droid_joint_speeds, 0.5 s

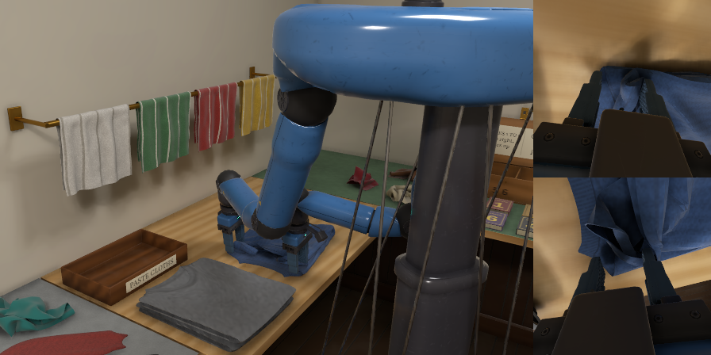R joints -47 9 90 -8 -101 10, 382 62 30, 8 -12 -99, 57 -81 14, 48. L joints 1 19 76 6 -91 34, 571 196 29, 8 -11 -99, 57 -81 13, 48. Torso joints 726. Base. Camera -804 675 769, 87 -37 -33, -38 -92 2

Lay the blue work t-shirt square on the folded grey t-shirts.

[-0.03, 0.02, -0.05, -0.05, 0.02, 0.04, 0.49, 0.03, -0.02, 0.00, 0.07, 0.04, -0.03, 0.49, 0.000, 0.000, 0.000, 0.000]
